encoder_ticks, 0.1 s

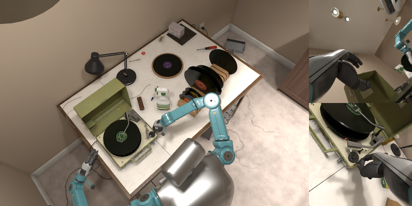R joints 131 25 -123 112 88 -52 62, 483 -76 115, -27 -12 -95, 87 39 -30, 0, tips 33 78 94, 31 98 125, 5 40 65. L joints 54 79 -60 81 29 74 50, 521 366 250, 54 -82 -19, 1 23 -97, 60, tips 15 -10 125, 21 -84 125, 4 -84 125. Torso joints 197. Base. Camera -55 234 1609, 44 -22 -87, -52 -85 -5
3538,2327,648,3321,3050,1457,2754,0,33,78,94,31,98,125,5,40,65,2664,2949,1369,2973,2382,2894,2622,60,15,-10,125,21,-84,125,4,-84,125,197,0,0,2048

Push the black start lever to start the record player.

3583,2348,667,3333,3109,1434,2716,0,33,78,94,32,93,126,5,40,64,2664,2949,1369,2974,2383,2894,2621,60,15,-10,125,21,-85,125,4,-85,126,197,0,0,2048
